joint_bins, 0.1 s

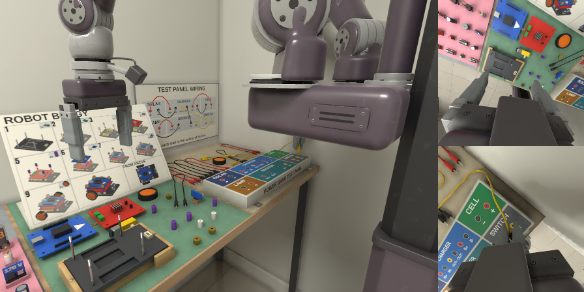R joints 37 42 34 116 0 -24 0, 293 -365 89, 16 -12 -98, -61 -79 0, 11. L joints 41 16 31 109 0 23 -23, 309 400 233, 1 0 -100, 30 -95 0, 94. Torso joints 833. Base. Camera -158 550 358, 68 -68 -27, -70 -71 1

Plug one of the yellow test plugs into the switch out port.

129 132 126 128 126 123 128 4 128 127 129 127 128 128 128 255 128 128 128 128
